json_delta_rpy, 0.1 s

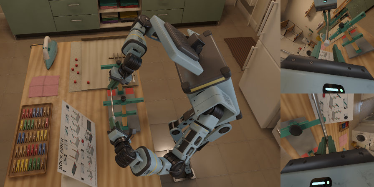R 552 41 342, 57 1 -82, 82 1 57, 9. L 547 268 340, 18 -98 -13, -57 0 -82, 38. Base. Camera 532 995 1384, -9 -65 -76, -99 12 2

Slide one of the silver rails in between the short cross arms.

{"right": {"grip": 0.00}, "left": {"position": {"x": 1.9, "y": -4.9, "z": -0.2}, "rotation": {"roll": -0.2, "pitch": 0.2, "yaw": 0.0}}}
